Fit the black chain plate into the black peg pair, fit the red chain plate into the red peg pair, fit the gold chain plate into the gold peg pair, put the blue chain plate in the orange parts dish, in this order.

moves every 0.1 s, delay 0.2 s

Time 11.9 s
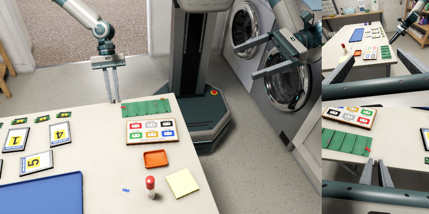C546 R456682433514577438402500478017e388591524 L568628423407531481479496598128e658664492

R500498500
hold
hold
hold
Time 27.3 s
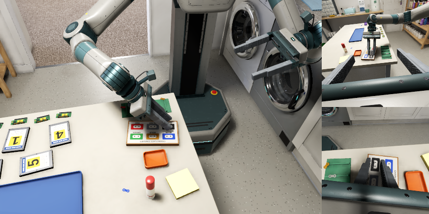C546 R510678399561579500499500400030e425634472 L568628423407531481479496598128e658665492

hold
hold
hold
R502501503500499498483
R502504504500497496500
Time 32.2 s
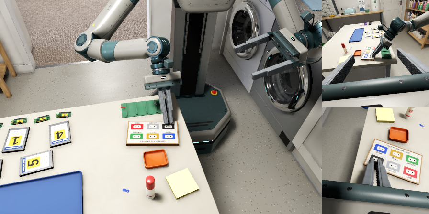C546 R509679402515576437403500476007e429653483 L568628423407531481479496598128e658664492

R500501501501509500500
R500501501
hold
R500501501500501500500
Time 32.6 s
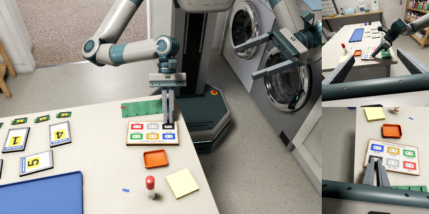C546 R509679402503576436400500496007e436658480 L568628423407531481479496598128e658664492

hold
hold
hold
R500501503
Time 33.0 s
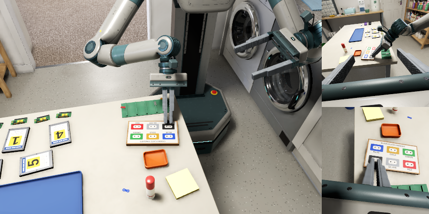C546 R509679402501576435400500498007e437658480 L568628423407531481479496598128e658664492

R500501505
R500501506
R500500506
hold
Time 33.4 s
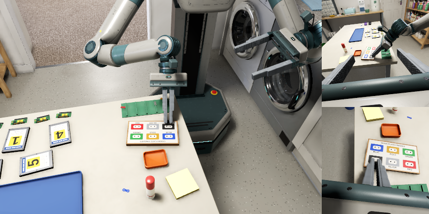C546 R509679402501576435400500498007e437658480 L568628423407531481479496598128e658664492

hold
hold
hold
hold
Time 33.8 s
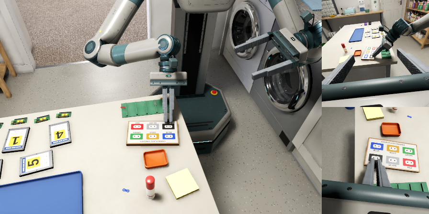C546 R509679403501576435400500498007e436658481 L568628423407531481479496598128e658664492

hold
hold
R500500501500500500510
hold
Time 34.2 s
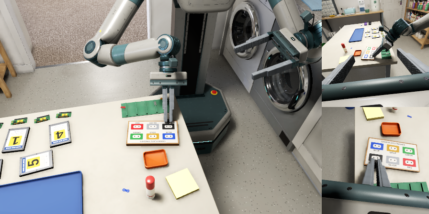C546 R509679404501576435400500498007e436658481 L568628423407531481479496598128e658664492

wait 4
R499499502
R499498503
R499498504
R500499504
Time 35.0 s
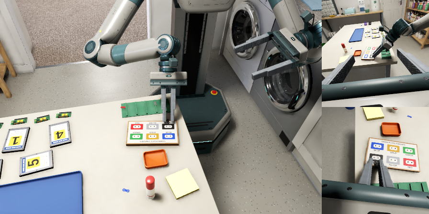C546 R509679404501576435400500498017e436658481 L568628423407531481479496598128e658664492

R500500503
R500501502e499498499
R500501501
hold
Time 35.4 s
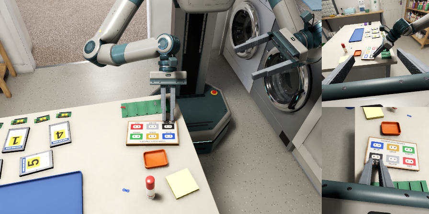C546 R509679405501576436400500498017e436658481 L568628423407531481479496598128e658664492

hold
hold
R501499501500500500497
R501499501500500500496
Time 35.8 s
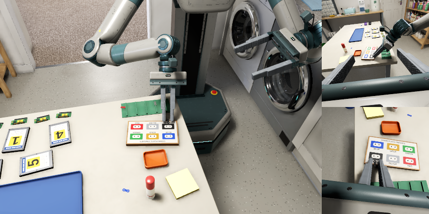C546 R509680405501576436400500498017e436658481 L568628423407531481479496598128e658665492

hold
R500499501500500500497
hold
R500499501500500500497
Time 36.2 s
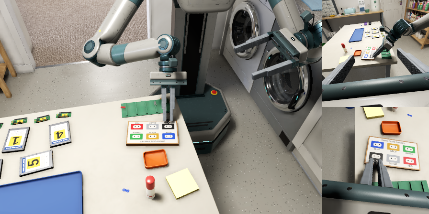C546 R509680405501577436400500498010e436658481 L568628423407531481479496598128e658665492

hold
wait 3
R500496500
R500493499
R500487499
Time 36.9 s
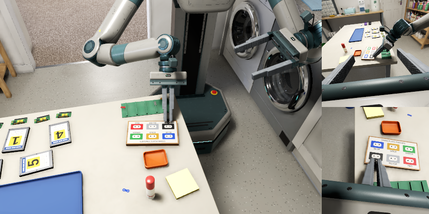C546 R509680405501577436400500498008e436658481 L568628423407531481479496598128e658665492

R501485499500499500500
R501487500500494500500
R501492499500488500500
R500496499500482500500
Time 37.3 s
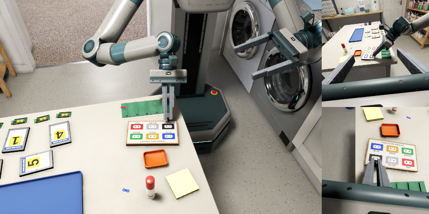C546 R509677404502577436400500498008e436657479 L568628423407531481479496598128e658665492

R501498498500478500500
R501500497500475500500
R501500497500474500500
R501500497500474499500
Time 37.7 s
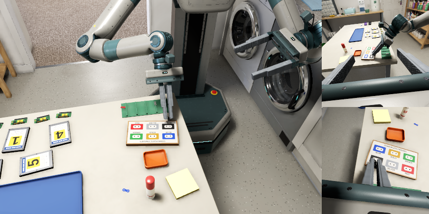C546 R509676403513577437402500479008e430653481 L568628423407531481479496598128e658665492

R501499497500474499500
R501499497499474499500
R501499496499474499500
R501500497499474499500
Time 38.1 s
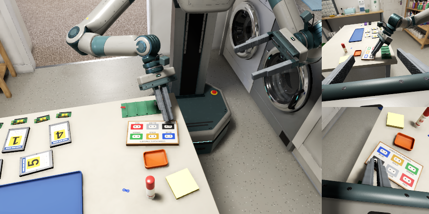C546 R509676402531577444412500452008e421646485 L568628423407531481479496598128e658665492

R501500497500474500500
R501500497500474500500
R501500497500474500500
R501500497500474499500
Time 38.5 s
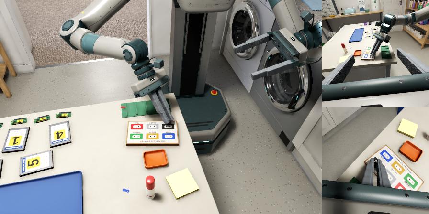C546 R510677401545577455429500429008e416640486 L568628423407531481479496598128e658665492

R501500498500474499500
R501500498500474499500
R501500499500474500500
R501500499499474500500
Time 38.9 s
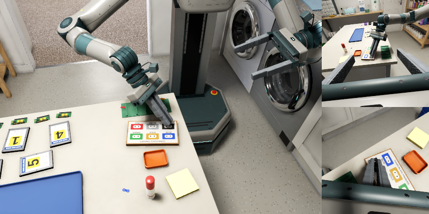C546 R510677400557577470452501412008e415636484 L568628423407531481479496598128e658665492

R501500500499474500500
R501500500499477500500
R501500501500481500500
R501499501500487500500
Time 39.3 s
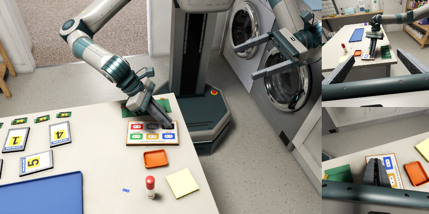C546 R510678399563576486479500402008e419636479 L568628423407531481479496598128e658665492

hold
R500499501
hold
hold
